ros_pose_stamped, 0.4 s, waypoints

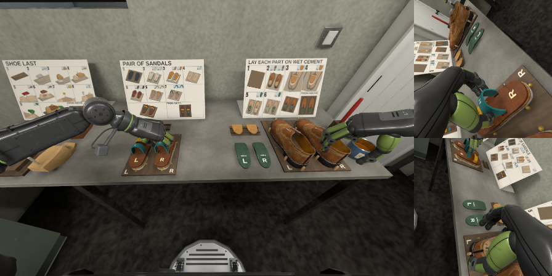R 324 -357 1105, 1 1 -100, 58 82 1, 61, tips 15 8 124, 24 85 125, 7 85 125, -10 40 66, -22 40 59. L 455 180 988, 31 0 -95, -1 100 0, 38, tips 14 -21 124, 24 -75 126, 6 -73 126, -10 -43 56, -22 -42 51. Base. Head 0 46. Camera 102 -1 1392, 69 0 -72, 0 -100 0
right_pose: {position: {x: 0.3236, y: -0.3572, z: 1.1048}, orientation: {x: 0.302, y: 0.953, z: 0.004, w: 0.005}}
right_gripper: {position: 0.0612}
right_thumb: {thumb_x: 0.0154, thumb_y: 0.0084, thumb_z: 0.1240}
right_index: {index_x: 0.0237, index_y: 0.0845, index_z: 0.1252}
right_middle: {middle_x: 0.0066, middle_y: 0.0847, middle_z: 0.1248}
right_ring: {ring_x: -0.0098, ring_y: 0.0399, ring_z: 0.0664}
right_little: {little_x: -0.0216, little_y: 0.0395, little_z: 0.0593}
left_pose: {position: {x: 0.4554, y: 0.1795, z: 0.9884}, orientation: {x: -0.007, y: 0.988, z: -0.001, w: 0.157}}
left_gripper: {position: 0.0380}
left_thumb: {thumb_x: 0.0141, thumb_y: -0.0207, thumb_z: 0.1239}
left_index: {index_x: 0.0237, index_y: -0.0745, index_z: 0.1256}
left_middle: {middle_x: 0.0059, middle_y: -0.0730, middle_z: 0.1256}
left_ring: {ring_x: -0.0099, ring_y: -0.0433, ring_z: 0.0560}
left_little: {little_x: -0.0220, little_y: -0.0415, little_z: 0.0511}
base: {forward: 0.0000, left: 0.0000, turn_left: 0.000}
head: {pan: -0.001, tilt: 0.803}

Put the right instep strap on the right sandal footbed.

right_pose: {position: {x: 0.3236, y: -0.3573, z: 1.1047}, orientation: {x: 0.302, y: 0.953, z: 0.005, w: 0.004}}
right_gripper: {position: 0.0614}
right_thumb: {thumb_x: 0.0155, thumb_y: 0.0079, thumb_z: 0.1239}
right_index: {index_x: 0.0237, index_y: 0.0846, index_z: 0.1252}
right_middle: {middle_x: 0.0065, middle_y: 0.0853, middle_z: 0.1248}
right_ring: {ring_x: -0.0099, ring_y: 0.0399, ring_z: 0.0664}
right_little: {little_x: -0.0214, little_y: 0.0395, little_z: 0.0594}
left_pose: {position: {x: 0.4597, y: 0.1796, z: 0.9835}, orientation: {x: -0.010, y: 0.988, z: 0.000, w: 0.157}}
left_gripper: {position: 0.0233}
left_thumb: {thumb_x: 0.0147, thumb_y: -0.0316, thumb_z: 0.1221}
left_index: {index_x: 0.0234, index_y: -0.0673, index_z: 0.1246}
left_middle: {middle_x: 0.0058, middle_y: -0.0697, middle_z: 0.1249}
left_ring: {ring_x: -0.0100, ring_y: -0.0431, ring_z: 0.0558}
left_little: {little_x: -0.0214, little_y: -0.0417, little_z: 0.0517}
base: {forward: -0.0001, left: 0.0000, turn_left: 0.000}
